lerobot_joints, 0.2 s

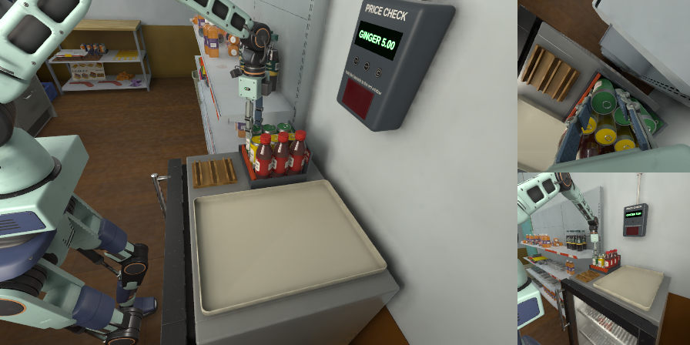R joints -19 45 -1 74 -1 60 58, 606 188 122, 2 -2 -100, 63 77 0, 52. Torso joints 415. Base. Camera 421 -515 536, 22 74 -64, 97 -25 5
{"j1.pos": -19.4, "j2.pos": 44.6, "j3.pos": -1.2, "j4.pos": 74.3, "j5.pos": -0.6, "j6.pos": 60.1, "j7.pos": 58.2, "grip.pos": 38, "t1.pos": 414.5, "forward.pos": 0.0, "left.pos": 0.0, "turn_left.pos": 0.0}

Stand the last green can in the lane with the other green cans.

{"j1.pos": -19.5, "j2.pos": 44.8, "j3.pos": -1.2, "j4.pos": 74.7, "j5.pos": -0.6, "j6.pos": 59.4, "j7.pos": 58.3, "grip.pos": 33, "t1.pos": 414.6, "forward.pos": -0.1, "left.pos": 0.0, "turn_left.pos": 0.0}
